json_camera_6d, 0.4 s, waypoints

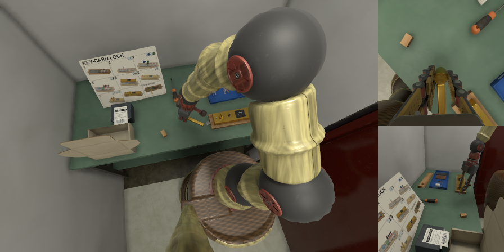R -23 -53 880, -10 24 97, 41 -88 25, 24. Base. Camera 942, 0 -39 -92
{"arm": {"position": [-0.023, -0.053, 0.880], "rotation": [-0.909, -0.417, 0.010, 0.406, -0.878, 0.254], "gripper": 0.024}, "base": [0.000, 0.000, 0.000]}

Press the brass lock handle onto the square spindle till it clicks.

{"arm": {"position": [0.078, -0.087, 0.886], "rotation": [-0.639, -0.755, 0.148, 0.768, -0.615, 0.178], "gripper": 0.000}, "base": [0.000, 0.000, 0.000]}
